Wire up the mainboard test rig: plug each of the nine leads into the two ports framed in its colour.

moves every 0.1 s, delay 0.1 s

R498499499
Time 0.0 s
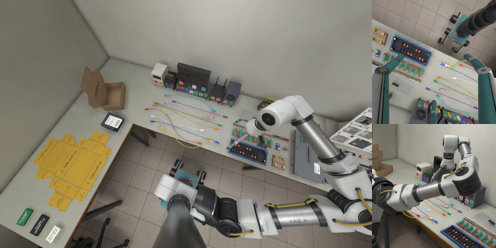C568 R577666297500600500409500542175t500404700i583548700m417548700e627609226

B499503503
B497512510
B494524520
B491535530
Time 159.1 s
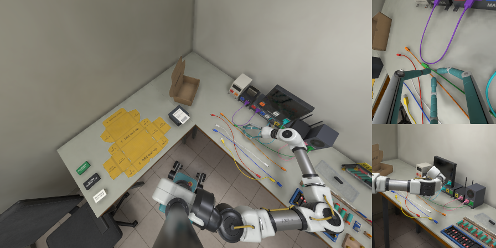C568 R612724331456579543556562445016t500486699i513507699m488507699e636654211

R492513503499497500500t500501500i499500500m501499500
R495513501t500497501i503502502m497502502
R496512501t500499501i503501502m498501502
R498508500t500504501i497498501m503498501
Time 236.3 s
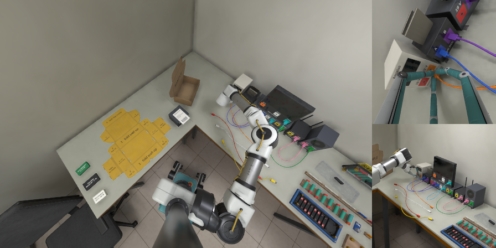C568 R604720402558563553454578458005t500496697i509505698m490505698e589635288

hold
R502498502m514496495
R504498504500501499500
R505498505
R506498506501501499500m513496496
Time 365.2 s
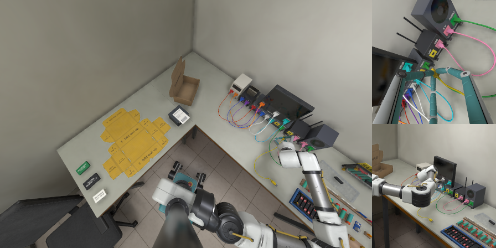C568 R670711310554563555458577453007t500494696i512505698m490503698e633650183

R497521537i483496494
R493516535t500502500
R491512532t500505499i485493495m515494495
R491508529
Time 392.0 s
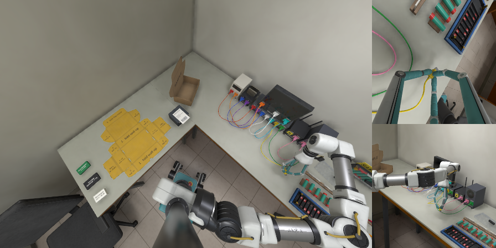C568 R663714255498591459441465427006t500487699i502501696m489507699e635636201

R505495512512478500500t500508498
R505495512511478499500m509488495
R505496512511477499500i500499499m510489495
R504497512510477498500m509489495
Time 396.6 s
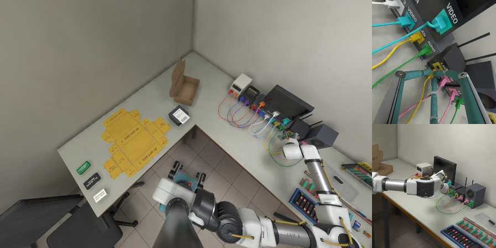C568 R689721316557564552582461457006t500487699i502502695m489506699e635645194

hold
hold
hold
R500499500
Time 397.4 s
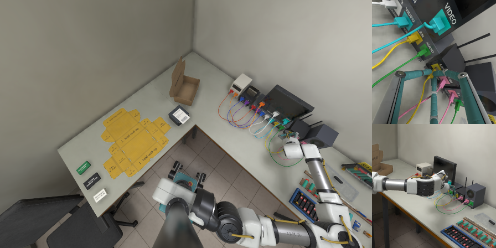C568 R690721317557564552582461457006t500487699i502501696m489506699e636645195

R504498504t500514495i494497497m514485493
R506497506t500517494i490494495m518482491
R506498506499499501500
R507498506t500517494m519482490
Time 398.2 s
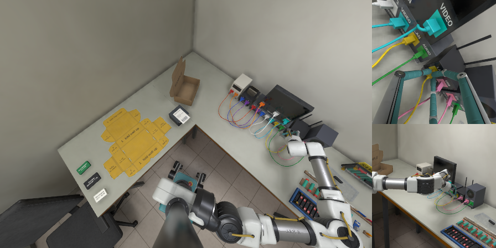C568 R693720319555566551583462459006t500486699i499499693m488504699e637644199

Rt500519493i492496497m524489490
hold
hold
R504499504t500514495i494497498m518491493
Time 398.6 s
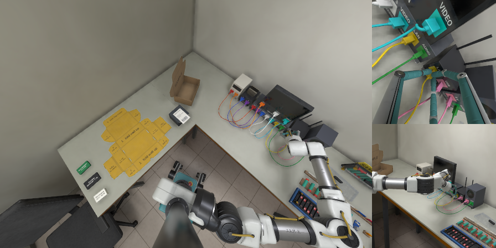C567 R694720320555567551583462460006t500486699i499499693m488505699e637644199

R502499503t500505498i498499499m506497498
R501499501t500499500i501500500m499500500
R499499500t500499500i501501500m499501500
R498499499t500499500i502501500m499501500
R496499498t500498500i503502501m499501500
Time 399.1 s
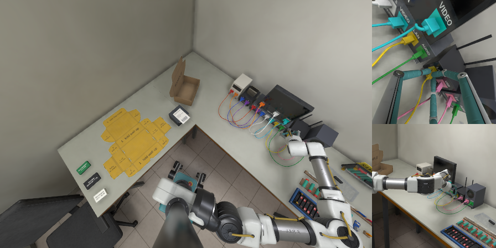C568 R693720319555566551583462459008t500484699i499499693m486506699e636644198

Rt500498500i503502501m498501500
R496497499t500497500i503502501m497501500
R495491497i510506503m497503500
R493485494i512507504
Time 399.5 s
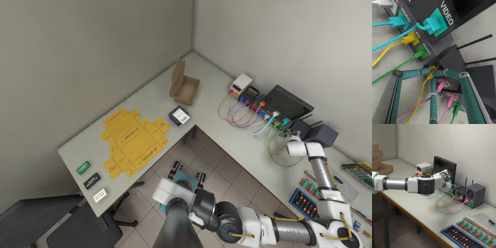C568 R692720319555566551583462459014t500481699i503502694m484507699e636644197

R490479489t500499501i510506504
R486476485t500497501i508505503m497502501
R481475479t500491500i511506501m493505500
R477475472t500487500i514508501m488507500
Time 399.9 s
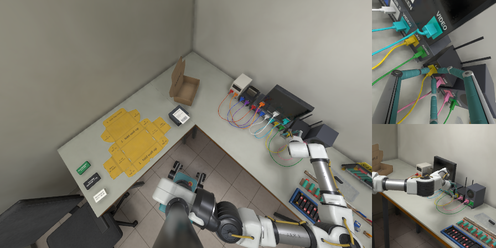C568 R689714315555566551583462459030t500478700i517510699m481510700e635645190

R473477465t500488500i512507500m489507500
R470478459
R466479454
R464478450
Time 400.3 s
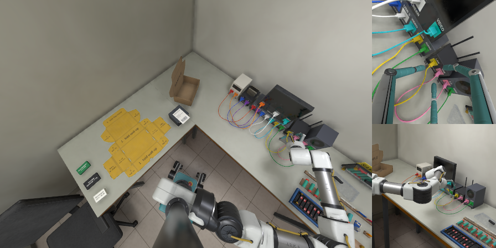C568 R680707304555566551583462459059t500464699i531518699m469518700e631651176

R463478450e478530450
R464479451e476533454
R466481454
R469482458
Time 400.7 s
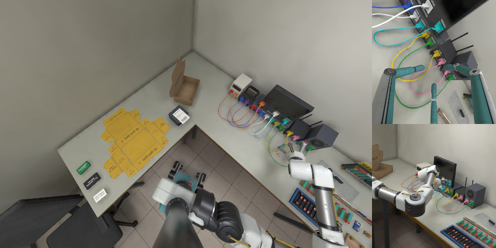C568 R669700288556565551583462459060t500464699i531518699m469518700e624661160

R471484462
R474485466e478523473
R477487470e480520478
R480488474e482519482
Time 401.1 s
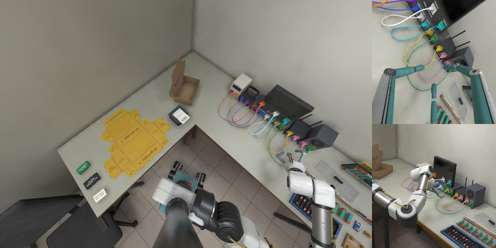C568 R660695275555566551583462459060t500464699i531518699m469518700e617668151

R483490478
R486492482
R491494488
hold
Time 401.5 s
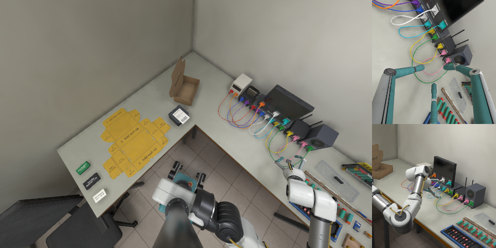C567 R655692268556566551583462459060t500464699i531518699m469518700e612672146

hold
hold
hold
hold
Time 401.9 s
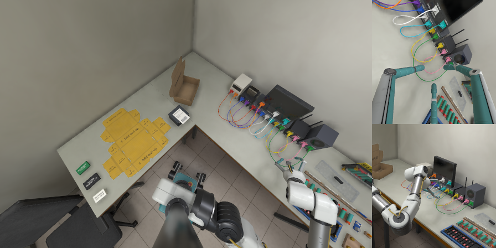C567 R654692267555566551583462459060t500464699i531518699m469518700e612672146

hold
hold
hold
hold
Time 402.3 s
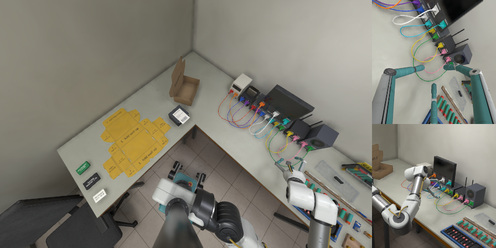C567 R654692267555566551583462459060t500464699i531518699m469518700e612672146

hold
hold
hold
hold
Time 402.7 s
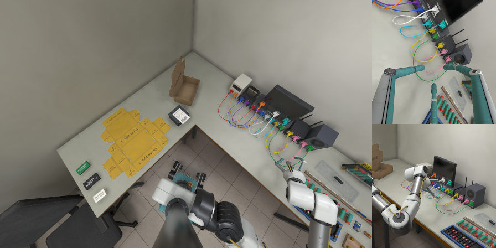C567 R654692267555566551583462459060t500464699i531518699m469518700e612672146

done
